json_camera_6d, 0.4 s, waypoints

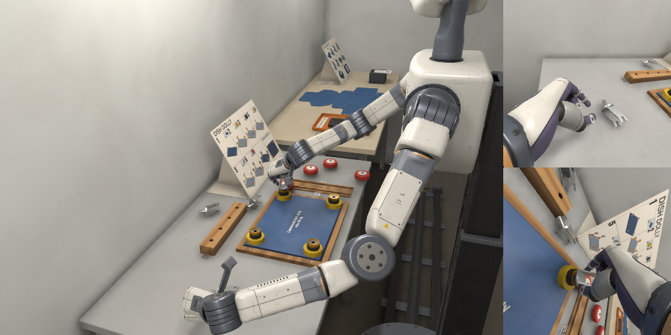R 116 62 1612, 27 57 77, -90 -13 41, 15, tips 12 25 124, 15 65 125, 6 45 63, -10 43 56, -22 42 51. L -103 338 1103, 26 34 90, 94 12 -32, 7, tips 15 -31 124, 16 -62 125, 7 -43 74, -10 -40 66, -21 -39 59. Base. Camera 847, -4 -90 -44
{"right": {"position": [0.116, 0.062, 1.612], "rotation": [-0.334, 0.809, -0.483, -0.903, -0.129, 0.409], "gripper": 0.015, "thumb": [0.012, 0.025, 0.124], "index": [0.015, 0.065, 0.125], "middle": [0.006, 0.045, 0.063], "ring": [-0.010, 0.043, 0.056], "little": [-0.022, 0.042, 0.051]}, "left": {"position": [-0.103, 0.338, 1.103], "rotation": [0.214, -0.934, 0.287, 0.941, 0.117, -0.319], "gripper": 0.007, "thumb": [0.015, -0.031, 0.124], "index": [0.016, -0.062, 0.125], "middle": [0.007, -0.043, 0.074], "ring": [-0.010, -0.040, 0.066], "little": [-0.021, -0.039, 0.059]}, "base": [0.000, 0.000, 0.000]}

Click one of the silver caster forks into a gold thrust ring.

{"right": {"position": [0.117, 0.067, 1.616], "rotation": [-0.335, 0.810, -0.482, -0.903, -0.130, 0.409], "gripper": 0.001, "thumb": [0.013, 0.044, 0.120], "index": [0.018, 0.048, 0.120], "middle": [0.006, 0.045, 0.063], "ring": [-0.011, 0.042, 0.056], "little": [-0.021, 0.041, 0.051]}, "left": {"position": [-0.102, 0.338, 1.103], "rotation": [0.214, -0.934, 0.287, 0.941, 0.117, -0.319], "gripper": 0.007, "thumb": [0.015, -0.031, 0.124], "index": [0.015, -0.063, 0.125], "middle": [0.006, -0.044, 0.073], "ring": [-0.010, -0.040, 0.066], "little": [-0.021, -0.040, 0.059]}, "base": [0.000, 0.000, 0.000]}
